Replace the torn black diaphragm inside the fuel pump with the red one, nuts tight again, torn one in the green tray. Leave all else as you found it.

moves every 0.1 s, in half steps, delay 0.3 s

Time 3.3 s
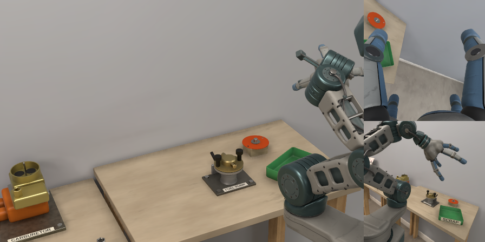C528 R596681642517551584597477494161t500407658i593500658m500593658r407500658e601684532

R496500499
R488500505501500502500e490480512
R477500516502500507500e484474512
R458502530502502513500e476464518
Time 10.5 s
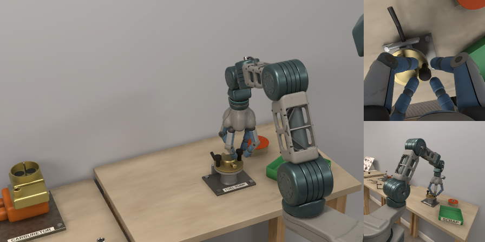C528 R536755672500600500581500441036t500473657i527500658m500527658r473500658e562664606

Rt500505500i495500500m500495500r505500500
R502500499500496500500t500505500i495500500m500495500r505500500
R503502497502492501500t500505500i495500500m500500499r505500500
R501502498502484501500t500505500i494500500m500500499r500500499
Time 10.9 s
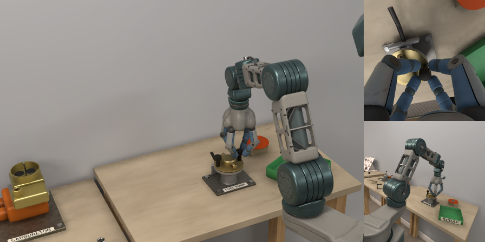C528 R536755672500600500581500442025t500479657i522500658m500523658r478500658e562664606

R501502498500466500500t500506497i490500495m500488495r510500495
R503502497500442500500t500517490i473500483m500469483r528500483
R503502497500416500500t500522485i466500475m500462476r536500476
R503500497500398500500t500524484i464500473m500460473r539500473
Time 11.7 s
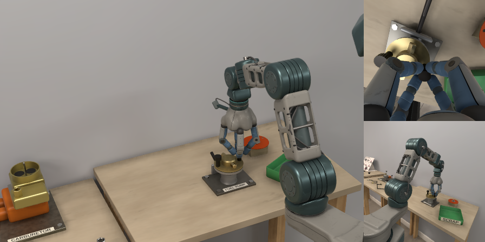C528 R536755671501600500599499510017t500484656i517500657m500520657r481500657e563664607

R504498501502388501500
R504500501502388501500
R503498503499388502500
R503498503499388502500
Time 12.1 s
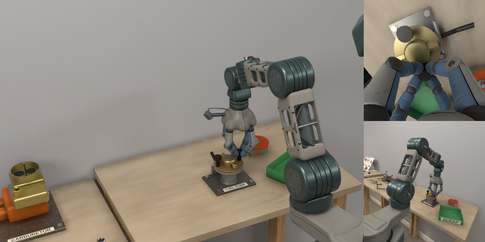C528 R536755671500600499561500579016t500484656i516500657m500519657r481500657e566663608

R501498504499388502500
R501498504502388501500
R501500504502388501500
R499498504499388502500
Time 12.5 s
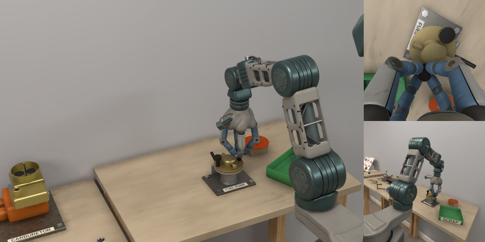C528 R536755671500600500485500599016t500484656i516500657m500519657r481500657e569663609

R499498504499388502500
R499500504502386501500
R497500503502386501500
R497500503500388500500
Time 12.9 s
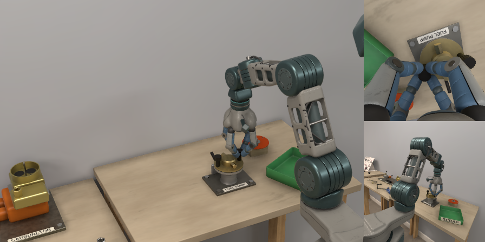C528 R537755671500600499418501557016t500484656i517500657m500519657r482500657e571663610

R497500503500388500500
R495500503502388501500
R496500501502386501500
R496500501502386501500
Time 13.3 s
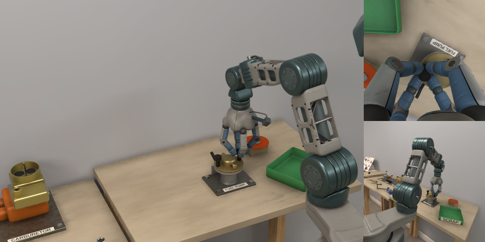C528 R537755671500600499402500479016t500484656i517500657m500519657r482500657e574663612

R496500501500386500500
R496500499500392500500
R496500499502418501500
R497500497502446501500
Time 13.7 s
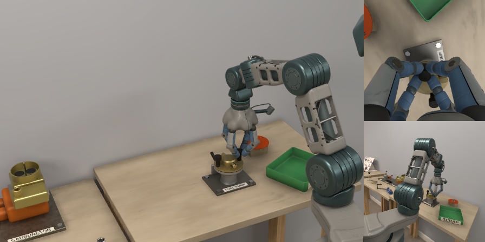C528 R537755672500600500448500415016t500484656i517500657m500519657r482500657e576664613

R497500497502474501500
hold
hold
R497500497500504500500t500522487i465501475m499464476r535501476
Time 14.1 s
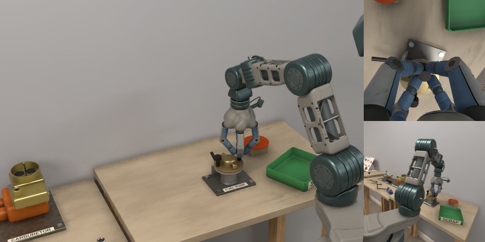C528 R537755672500600500498500400016t500484656i517500657m500519657r482500657e578665614

R497500497500510500500t500508496i487500493m500487493r513500493
R497500497502526501500t500499500i501500500m500501500r499500500
R497500497502544501500t500497500i503500500m500503500r497500500
R497500495502572501500t500495500i504500500m500504500r495500500
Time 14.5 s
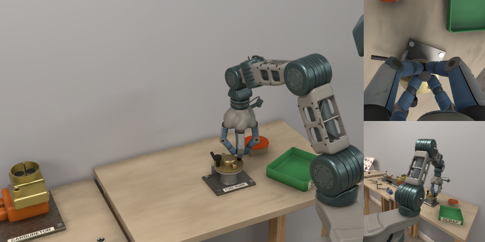C528 R537755672500600499498499400017t500484656i517500657m500520657r481500657e578665614

R499500496500598500500t500492500i508500499m500507499r493500500e482510512
R499500496500610500500t500492500i508500499r495500500
R501500498500612500500t500495501m500502500
R501502498500612500500i502500500
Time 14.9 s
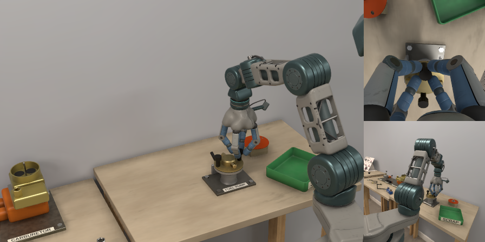C528 R536755672500600500460500408025t500480656i522500658m500524658r477500657e577664613

R501502496500610500500i499500501
R503500497500610500500
R503500497500610500500
R501500496500612500500
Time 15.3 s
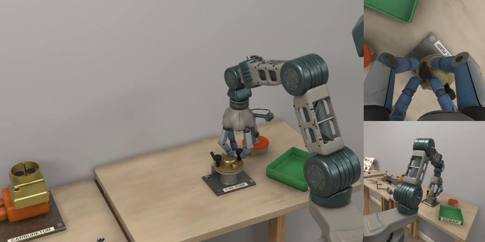C528 R536755672500600500406500466035t500473657i528500657m500527657r474500657e575664613

R501500496500612500500
R501500496500610500500
R501502496500610500500
R501502498500610500500
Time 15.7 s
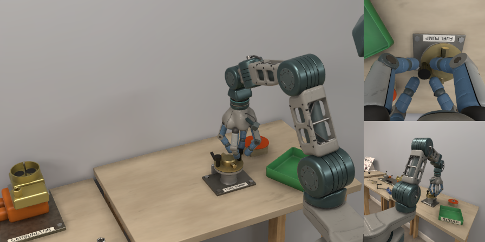C528 R536755672500600500410500544035t500473658i527500658m500527657r474500657e573663611

R501500498500610500500
R503500497500610500500
R503500497500612500500
R501500496500612500500
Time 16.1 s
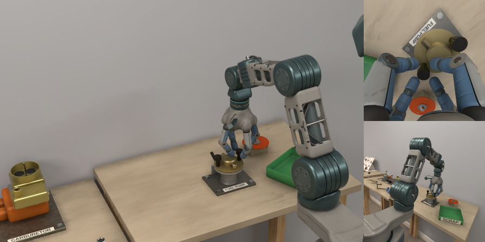C528 R536755672500600500469500595035t500473658i527500658m500527657r474500657e570663610

R501500498500610500500
R501500496500610500500
R503500497500610500500
R503502497501610498500
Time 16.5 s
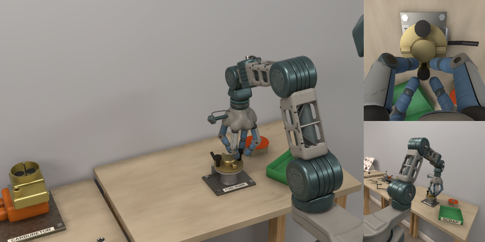C528 R536755671500600500547500588035t500473658i527500658m500527657r474500657e567663608

R501502496501610498500
R501502496500612500500
R501500496502608501500t500505500i494500500m500495500r504500500
R503500497502594501500
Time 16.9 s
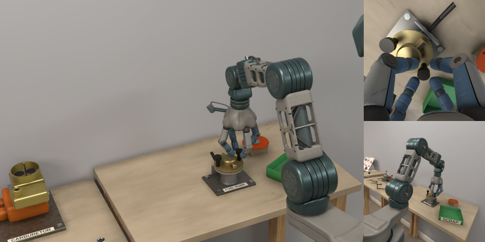C528 R537755672500600500596500528035t500473658i527500658m500527657r474500657e564663607

R501500496500574500500t500505500i494500500m500495500r504500500
R501500498500550500500t500505500i494500500m500495500r504500500
R502500499500528500500t500505500i494500500m500495500r504500500
R503500497500504500500t500505500i494500499m500499500r504500500
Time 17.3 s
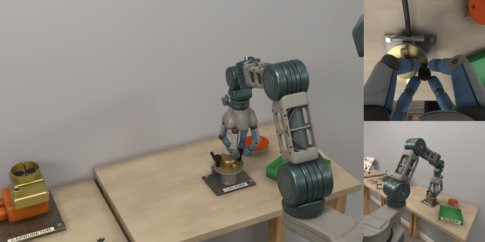C528 R536755671500600500590500457027t500478658i522500658m500523657r477500657e562664605

R501502496500484500500t500501500i497500499m500498499r501500500
R501502496500458500500t500512493i480500488m500480489r518500490e500506521
R501502496500434500500t500523485i464500475m500464476r535500477
R503500497500410500500t500531478i455500462m500455464r544500465
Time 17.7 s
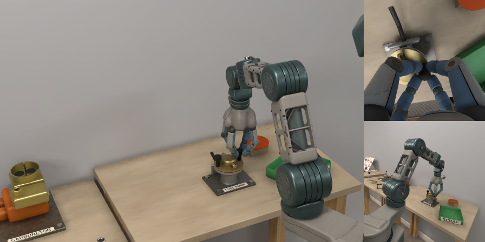C528 R536755672500600500583500444021t500482658i519500659m500521658r479500658e561664605

R503498497500396500500t500529480
R503498497500390500500r542500466
R503498497500388500500
R503498497499388502500
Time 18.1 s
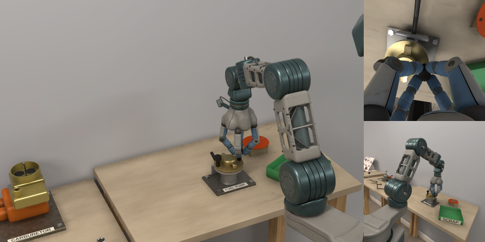C528 R536755671500600500600500493016t500484656i517500657m500519657r481500656e563664606

R502498499499390502500
R502498499499390502500
R502498499502388501500
R502498499502388501500
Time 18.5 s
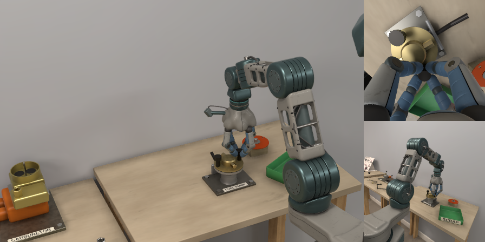C528 R536755671500600500574500567016t500484656i517500657m500519657r481500656e565663607

R502498501500388500500
R502498501500388500500
R502498501500388500500
R502498501500388500500
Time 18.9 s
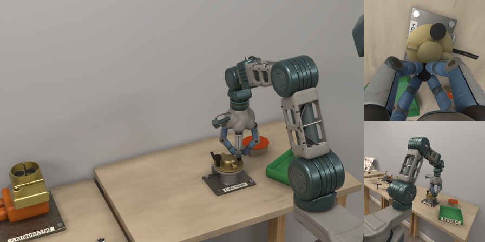C528 R536755671500600500503500600016t500484656i517500657m500519657r481500656e568663608

R501498502500390500500
R501498502499390502500
R499498502499388502500
R499498502502388501500
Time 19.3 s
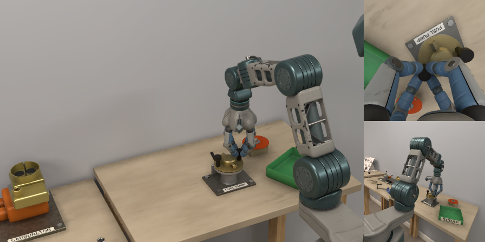C528 R537755671500600500429500571016t500484656i517500657m500519657r482500656e571663610

R500498500502388501500
R498498499502388501500
R498498499500388500500
R498498499500388500500
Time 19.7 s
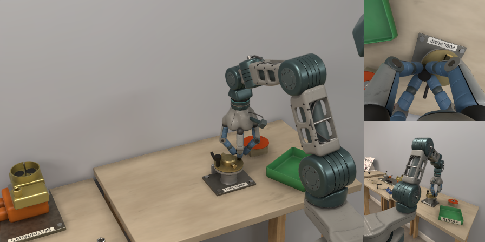C528 R537755671500600500400500498016t500484656i517500657m500519657r482500656e574663611

R498498499502388501500
R499498498502388501500
R499498498500392500500
R499498498500418500500
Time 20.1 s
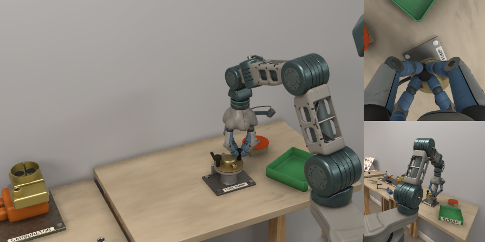C528 R537755671500600499432500427016t500484656i517500657m500519657r482500656e576664613

R499498498501448502500
R499498496501474502500
hold
hold
